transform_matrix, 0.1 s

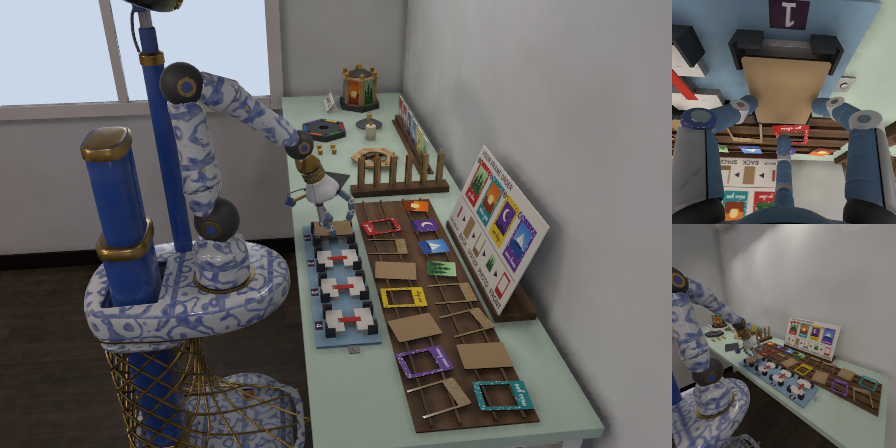R 362 117 56, 39 0 -92, 41 89 18, 61, tips 0 -41 147, 34 24 147, -28 16 145. Base. Camera 208 -1267 895, 9 85 -52, 99 -11 0
matrix: -0.824 0.414 0.387 0.362 0.451 0.893 0.003 0.117 -0.345 0.177 -0.922 0.056; gripper: 0.061; thumb: 0.000 -0.041 0.147; index: 0.034 0.024 0.147; middle: -0.028 0.016 0.145
base: 0.000 0.000 0.000

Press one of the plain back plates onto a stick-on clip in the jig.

matrix: -0.825 0.407 0.392 0.361 0.447 0.895 0.011 0.116 -0.346 0.184 -0.920 0.050; gripper: 0.046; thumb: 0.000 -0.035 0.146; index: 0.028 0.016 0.145
